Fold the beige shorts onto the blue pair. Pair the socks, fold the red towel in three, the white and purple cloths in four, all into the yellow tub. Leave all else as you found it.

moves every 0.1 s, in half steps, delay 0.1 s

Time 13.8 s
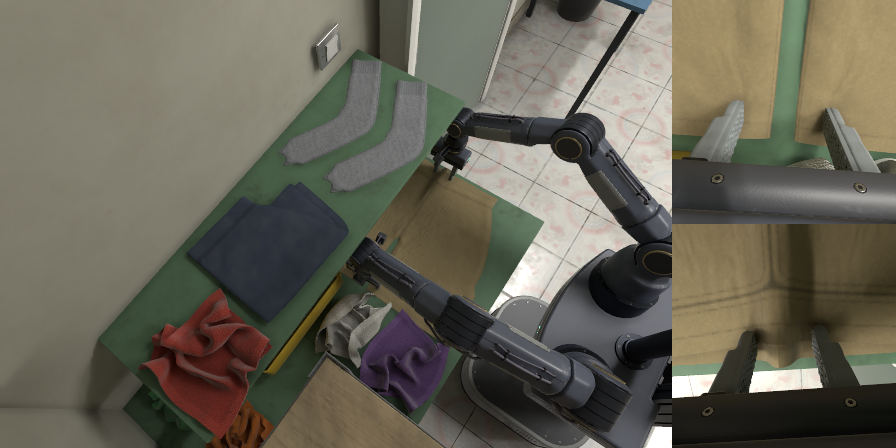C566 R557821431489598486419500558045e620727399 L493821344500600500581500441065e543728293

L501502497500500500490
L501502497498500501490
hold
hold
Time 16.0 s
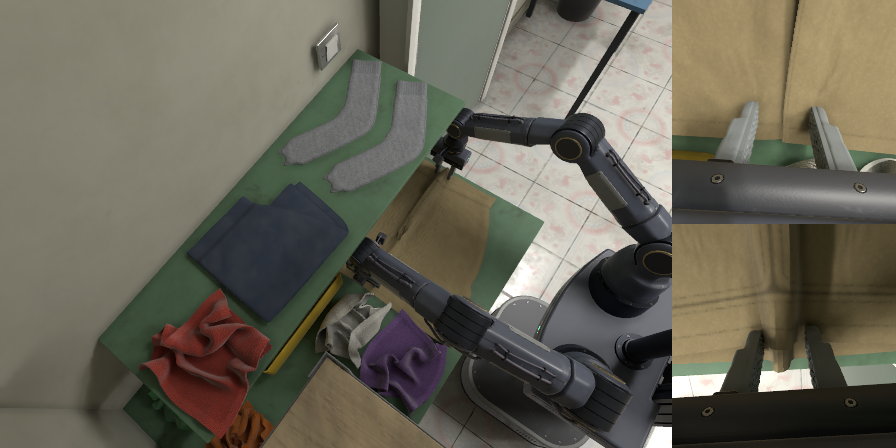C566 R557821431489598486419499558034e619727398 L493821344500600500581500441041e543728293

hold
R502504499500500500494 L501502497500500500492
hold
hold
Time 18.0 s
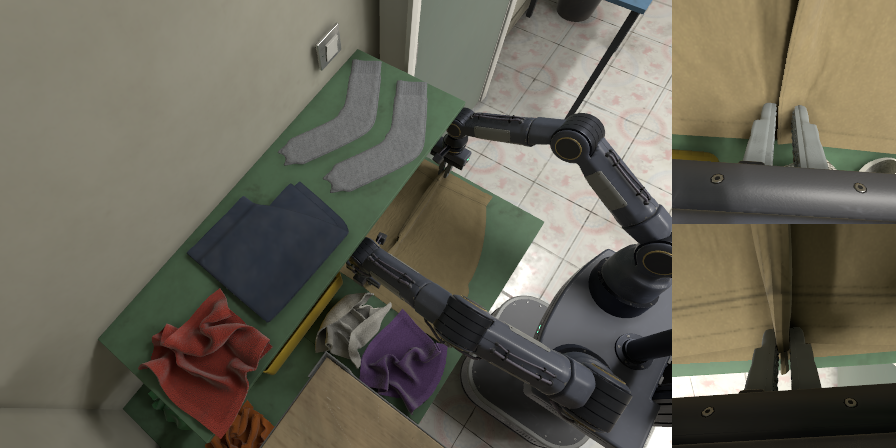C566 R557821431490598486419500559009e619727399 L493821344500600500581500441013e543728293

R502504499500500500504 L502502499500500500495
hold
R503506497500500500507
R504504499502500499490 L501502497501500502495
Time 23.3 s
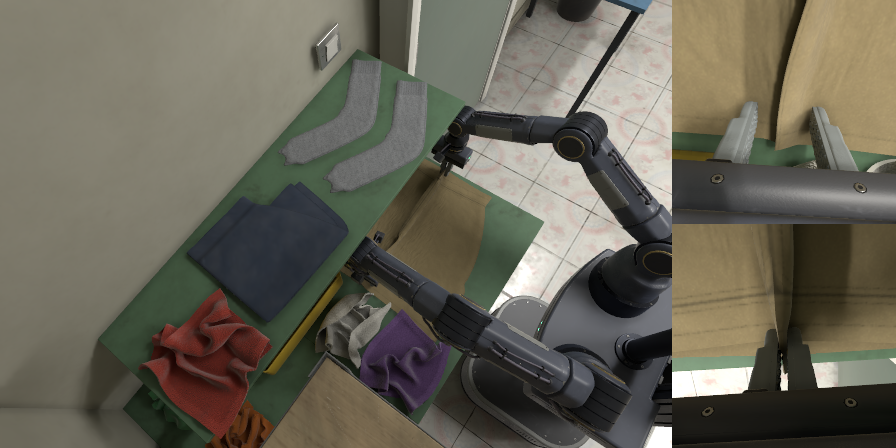C566 R557818431490598486419500559005e620725398 L491821345500600500581500442043e542730294

L501502497500500500493
hold
hold
hold
L503502497500500500495
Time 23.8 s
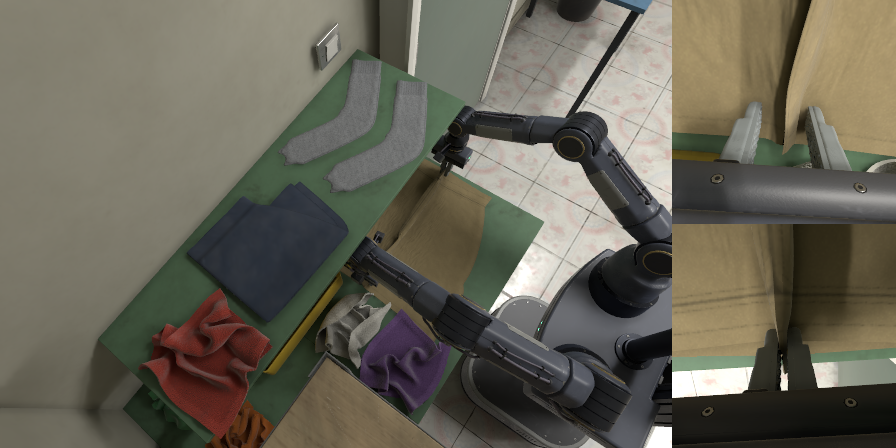C566 R557818431490598486419500559005e620725398 L491821345500600500581500441036e542730294

hold
hold
hold
L501504497500500500493
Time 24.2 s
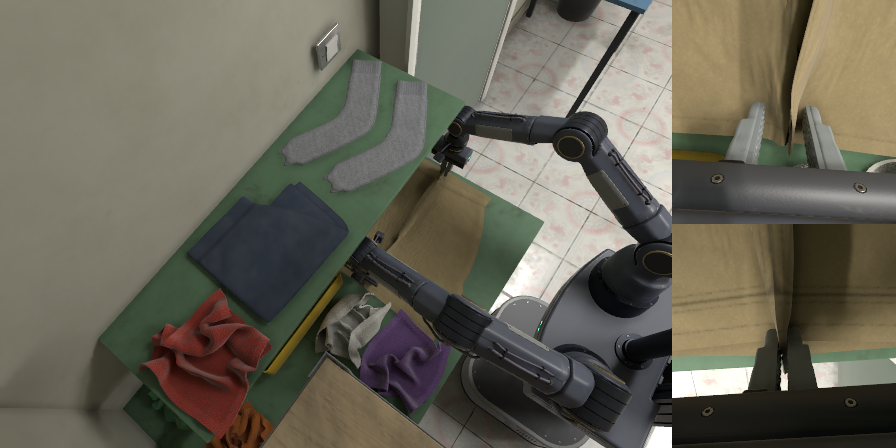C566 R557818431490598486419500559005e620725398 L492821345500600501581500441031e542729294

hold
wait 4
L501502497498500501493
hold
L503504497500500500500
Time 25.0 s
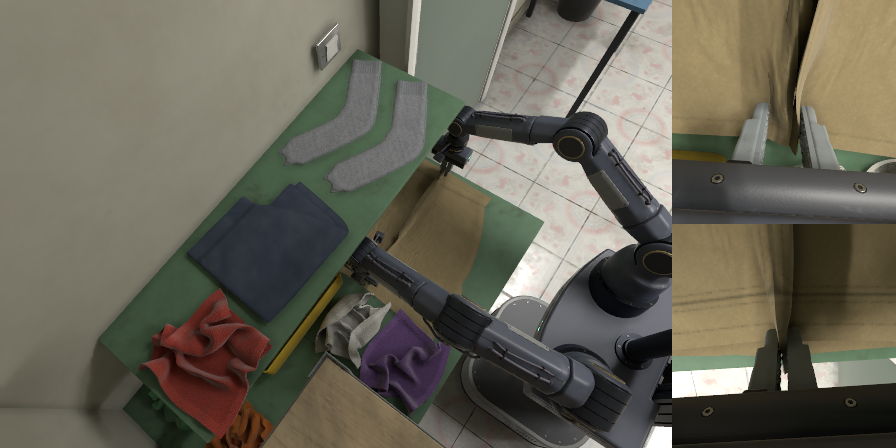C566 R557818431490598486419500559005e620725398 L491821345500600500581500441024e542729294

L503502497500500500504
hold
hold
L501504497500500500492
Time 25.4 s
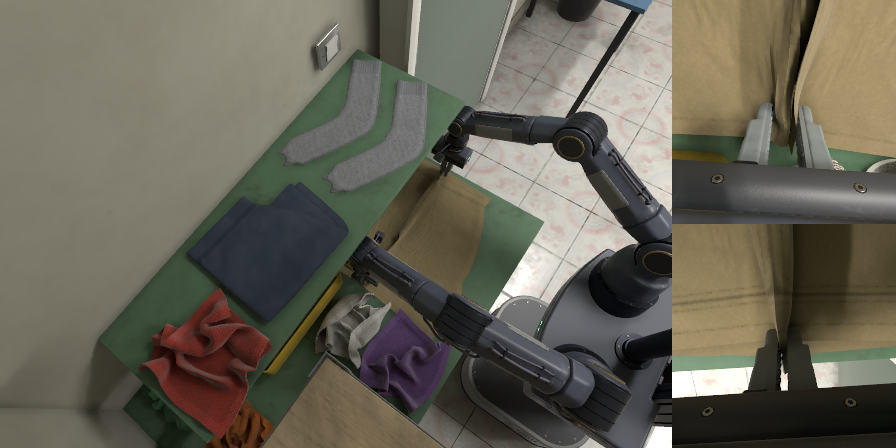C566 R557819431490598486419500559005e620725398 L492821345499600500581500441019e543729294

hold
hold
hold
L503502497499500498495
hold
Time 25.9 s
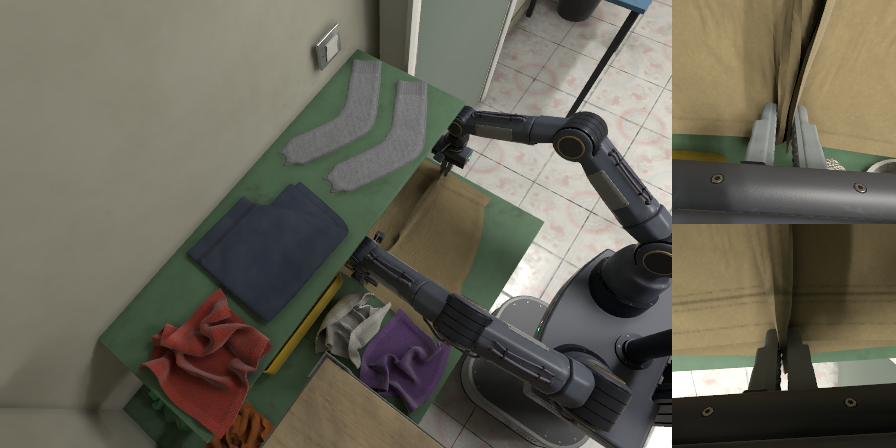C566 R557818431490598486419500559005e620725398 L491821345499600500581501441012e543729294

L501504497500500500500
hold
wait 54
R509498495 L510498492
R515496489 L521492487
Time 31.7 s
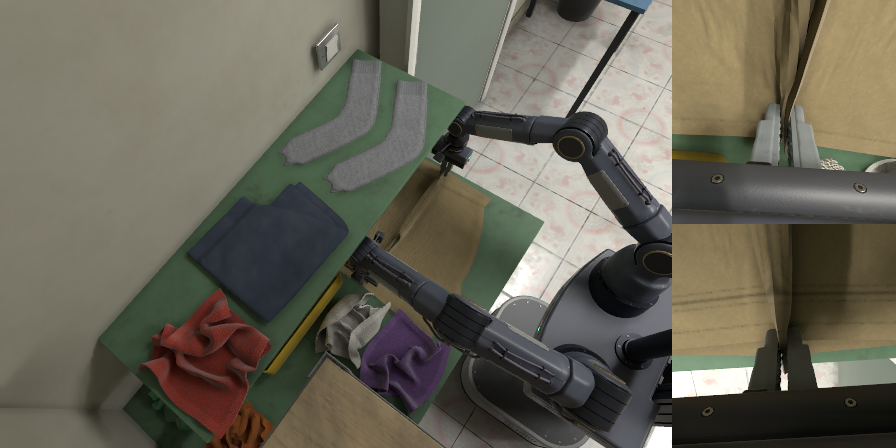C566 R557818431490598486419500559005e620725398 L492821345500600500581500441006e542730294

R524494484 L532482481
R531490479 L537472477
R533484479 L539468477
R533476479 L539466477
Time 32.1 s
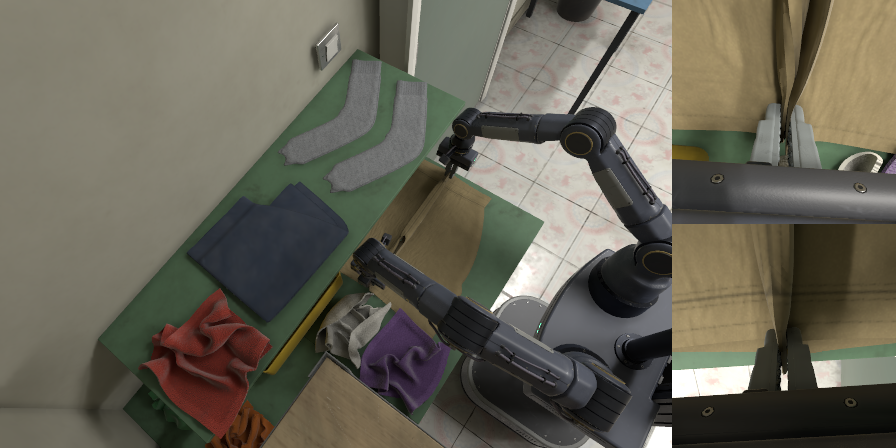C566 R562818428490598486419500559005e624720397 L497818341500600500581500441006e545722290

R533470479 L536466476
R533464479 L534464476
R531458479 L533462479
R531454479e525462479 L533460479
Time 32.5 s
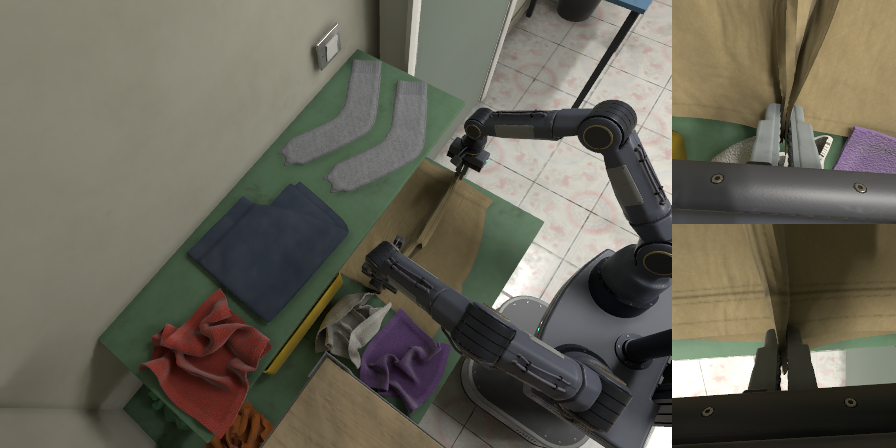C566 R569812424490598486419500559005e630711395 L505811337500600500581500441006e549712285

R529456480e523464480 L531460479
R527458481e526468483 L529458480
R526456483e527470485 L528456482
R526454483e528472482 L526454483
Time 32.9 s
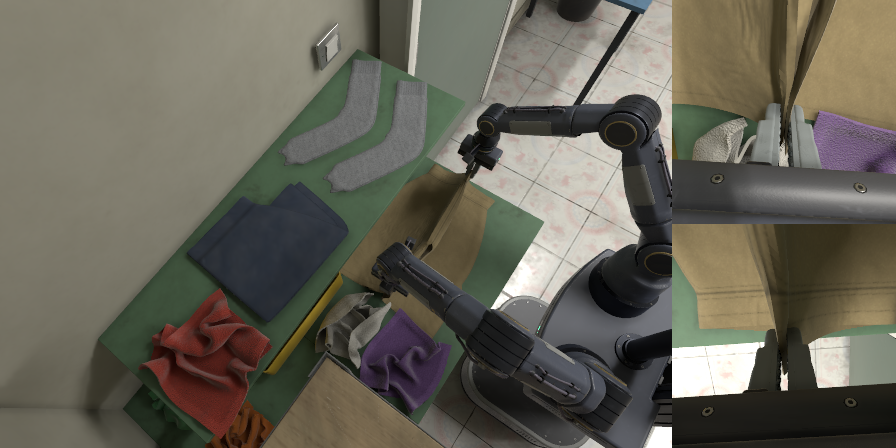C566 R575803419490598486419500559005e636702391 L511802332500600500581500441006e554703280

R524452484 L524452482
R524454484 L524454482
R522452484 L524452484
R524452484 L522452484
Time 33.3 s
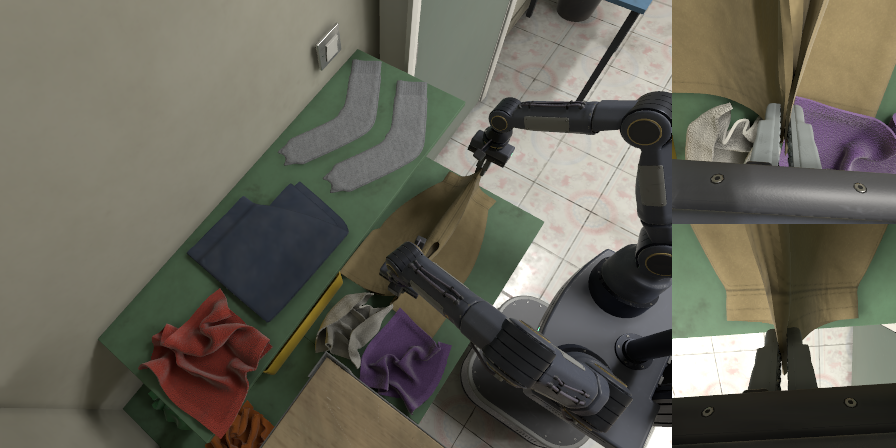C566 R580793416490598486419500559005e643696387 L517793329500600500581500441006e560697274

R524450484 L522452484
R524452484 L524452484
R524452484 L526452483
R526454483 L525454481
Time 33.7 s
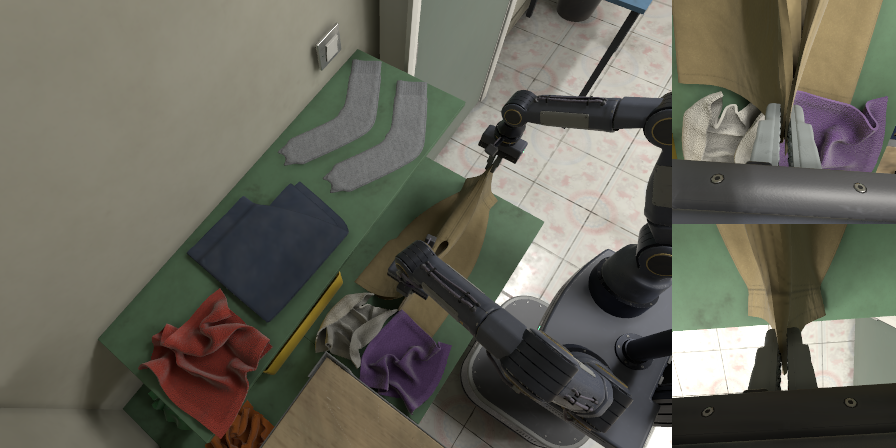C566 R585783413490598486419500559005e650691383 L521783326500600500581500441006e565692268

R527456481 L525456479
R527458479 L525458479
R527458479 L529460478
R529460480 L530460477
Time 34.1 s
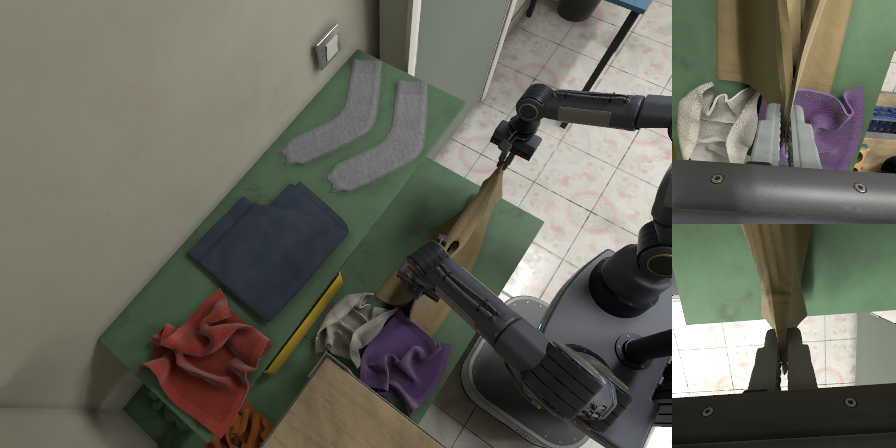C566 R590773409490598486419500559005e658687378 L527773322500600500581500441006e571688262

R531460479 L530460477
R532462477 L530462477
R532462477 L532462477
R534464476 L534462476
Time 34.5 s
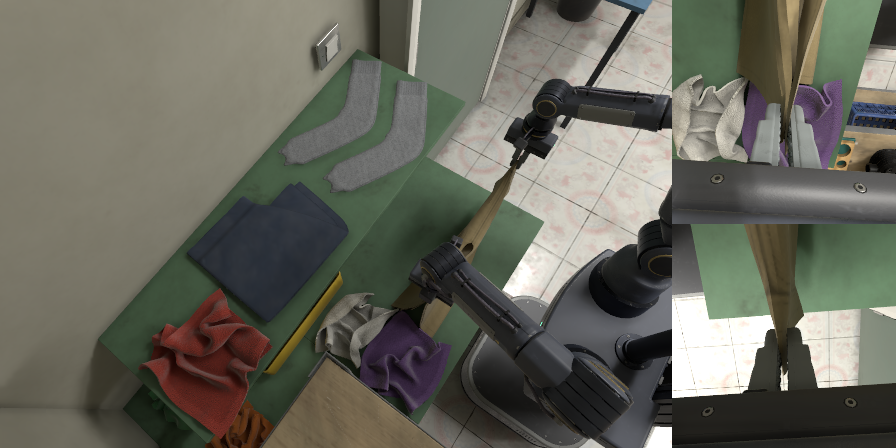C566 R596765405490598486419500559005e667684374 L533765317500600500581500441006e577685256

R534464474 L534464476
R534464474 L534466474
R534464474 L534466474
R534466474 L534466474
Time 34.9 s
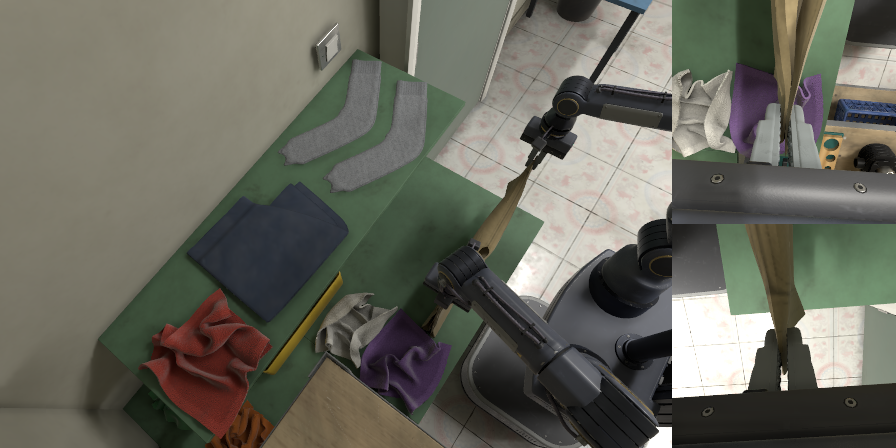C566 R603758399490598486419500559005e676682370 L540758312500600500581500441006e584683249

R529474478 L529472478
R521482487 L520482485
R512490492 L511490490
hold
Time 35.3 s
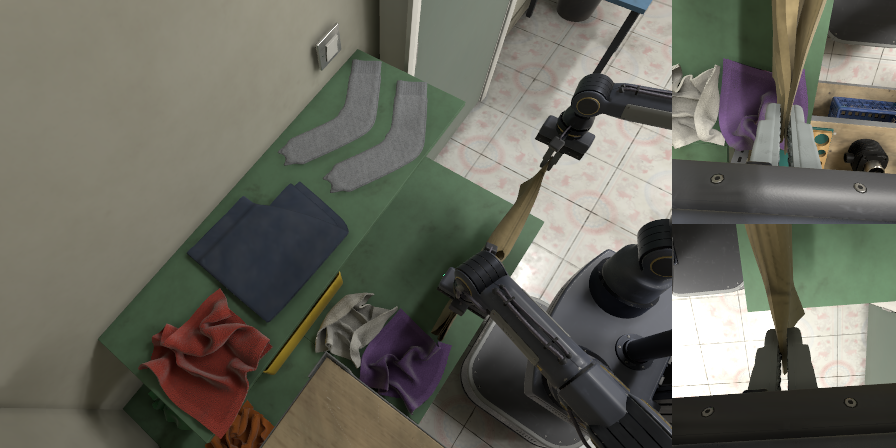C566 R609752395490598486419500559005e683682367 L546752308500600500581500441006e589682243

hold
hold
L502498499
hold
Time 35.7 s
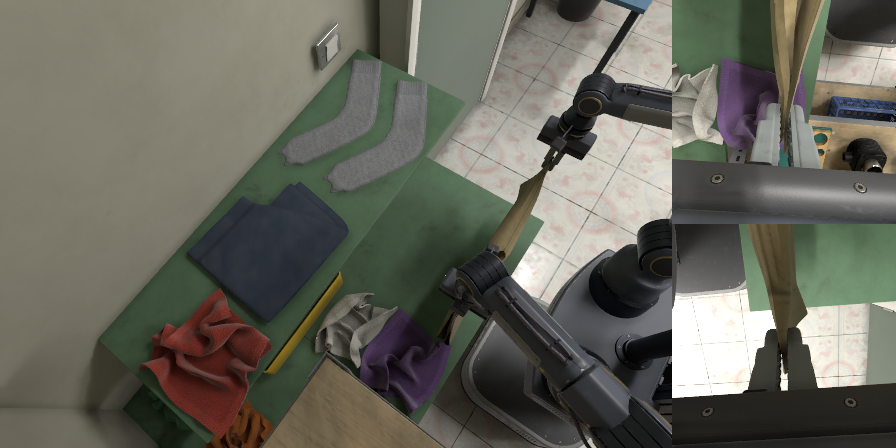C566 R609752395490598486419500559005e684682367 L546752307500600500581500441006e590682243

hold
hold
hold
hold
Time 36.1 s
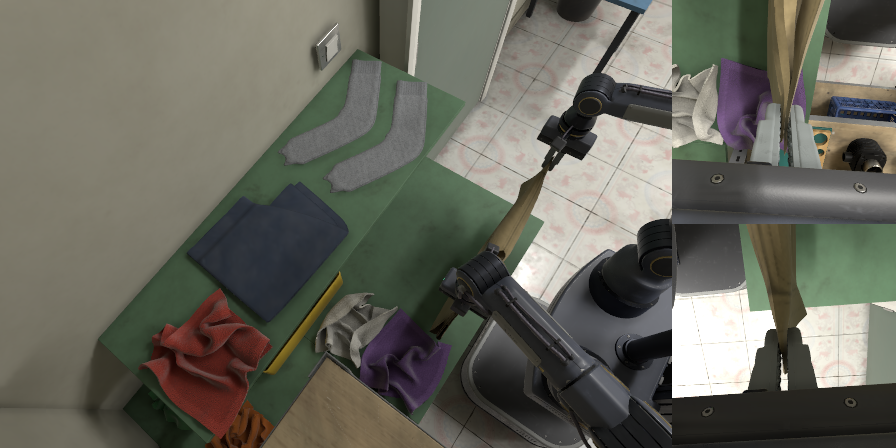C566 R610752395490598486419500559005e684682367 L546752308500600500581500441006e590682243

hold
hold
hold
hold
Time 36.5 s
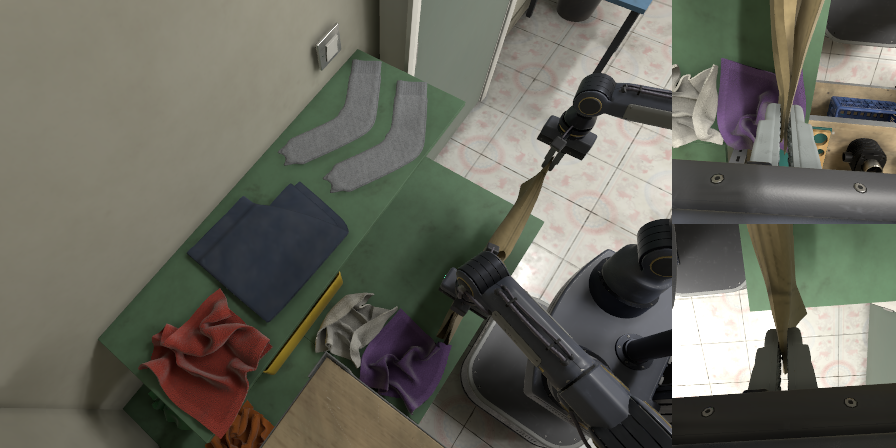C566 R610752395490598486419500559005e684682367 L546752308500600500581500441006e589682243

hold
hold
hold
hold
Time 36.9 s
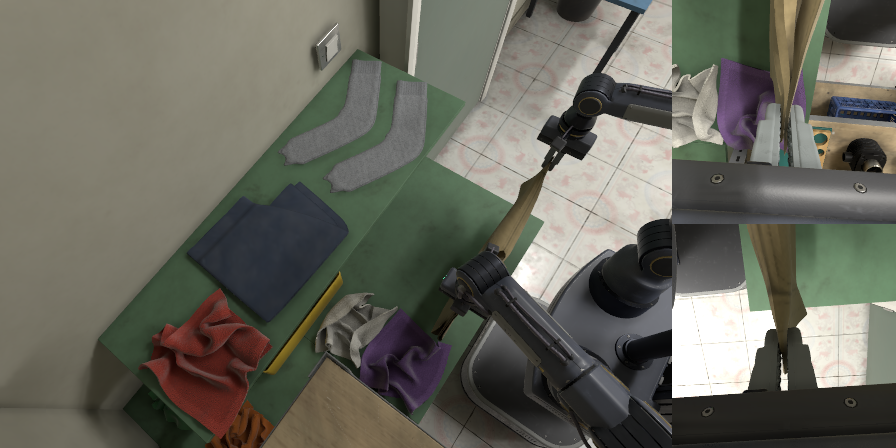C566 R610752395490598486419500559005e684682367 L546752308500600500581500441006e589682243

hold
hold
hold
hold
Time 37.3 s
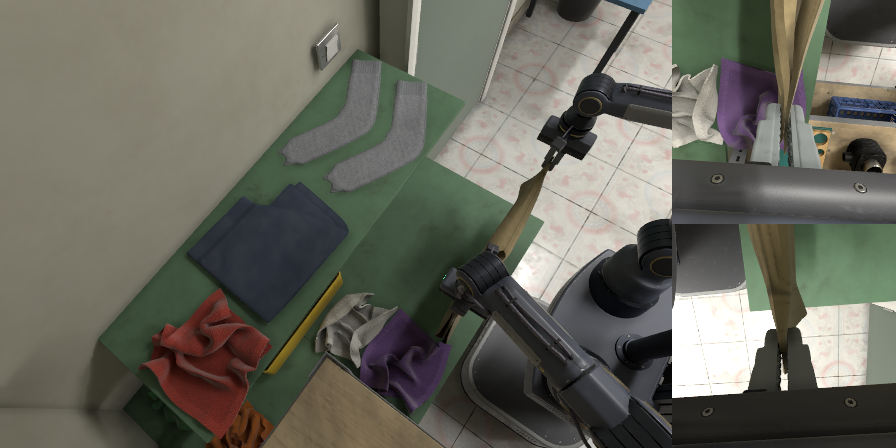C566 R610752395490598486419500559005e684682367 L546752308500600500581500441006e589682243

hold
hold
hold
hold
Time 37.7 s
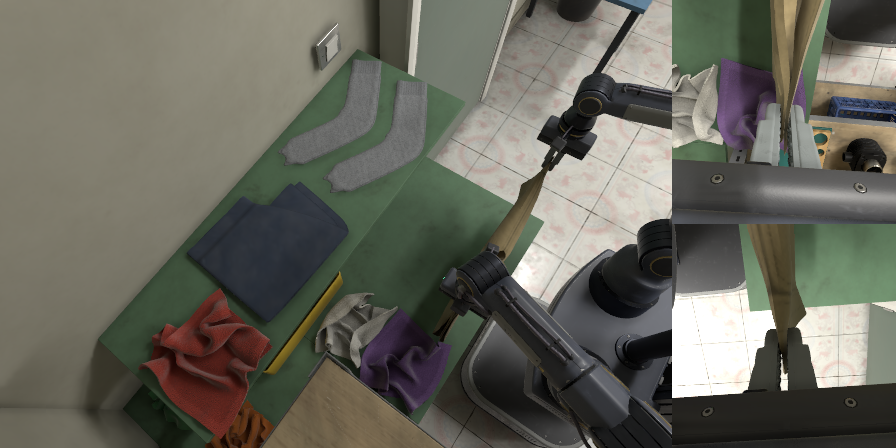C566 R610752395490598486419500559005e684682367 L546752308500600500581500441006e589682243

hold
hold
hold
hold
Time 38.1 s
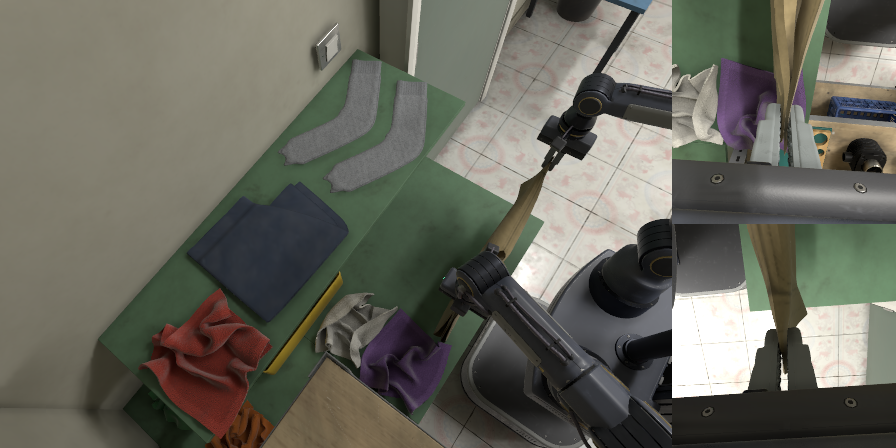C566 R610752395490598486419500559005e684682367 L546752308500600500581500441006e589682243

hold
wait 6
R522498491 L520498489
R542498480 L541500478
R562500471 L562500469
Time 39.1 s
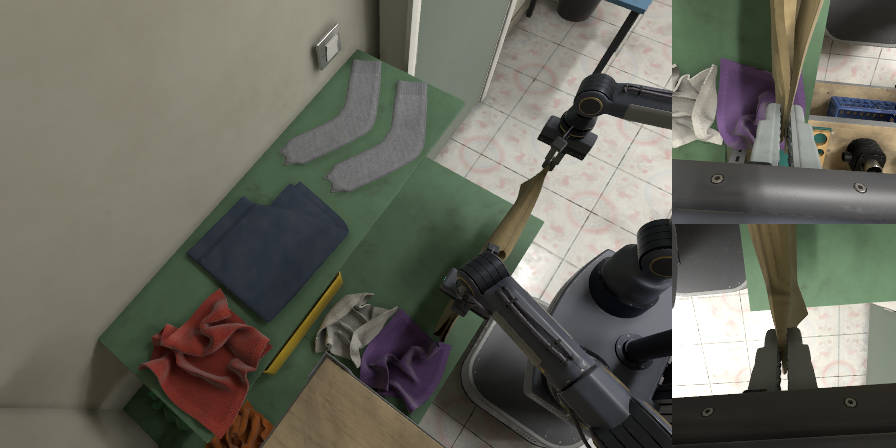C566 R611752394490598486419500559005e685682366 L548752307500600500581500441006e590682242

R567502468 L567502468
R562504471 L562504471
R549506478 L549506478
R536508486 L533508485
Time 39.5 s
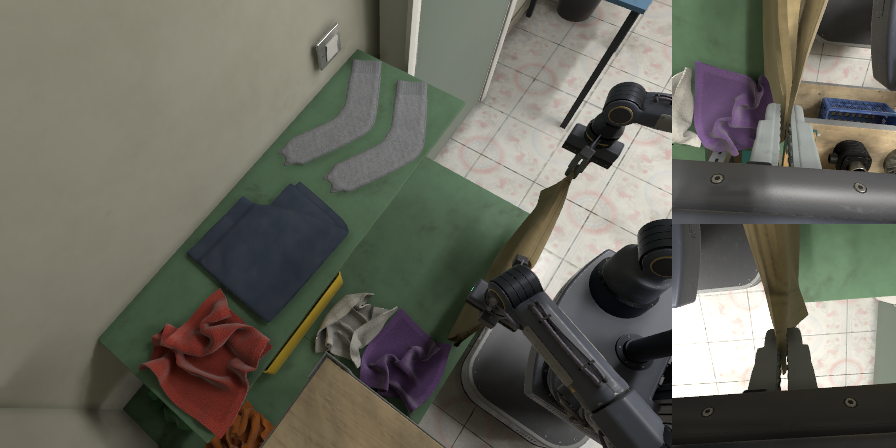C566 R624752388489598486419500559005e699684360 L561753301499600500581501441006e598682233

R523510493 L520510491
R506514500 L506514500
R490518508 L492518507
R473526519 L474526517
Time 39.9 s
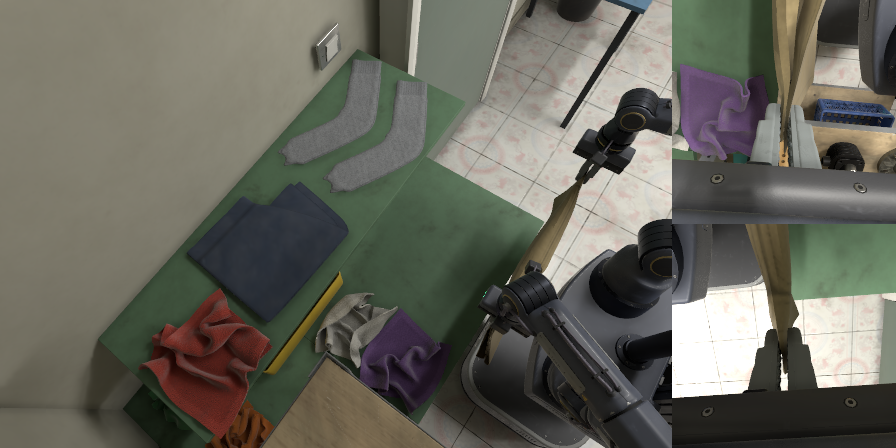C566 R629755386490598486419500559005e703685358 L566755299500600500581500441006e601683230

R463534527 L463534527
R457538531 L456538531
R457538531 L457538531
R463534527 L463536527
